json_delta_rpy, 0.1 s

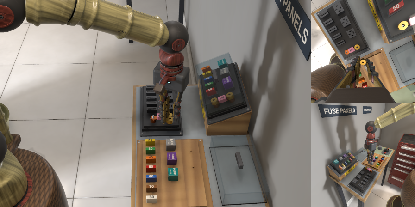R 504 238 87, 0 -1 -100, 96 -28 1, 19. Camera 548 -599 906, -8 73 -68, 99 10 0

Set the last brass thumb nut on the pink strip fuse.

{"arm": {"position": {"x": -14.6, "y": 11.5, "z": -0.4}, "rotation": {"roll": 0.0, "pitch": -0.2, "yaw": 4.6}, "grip": 0.00}}
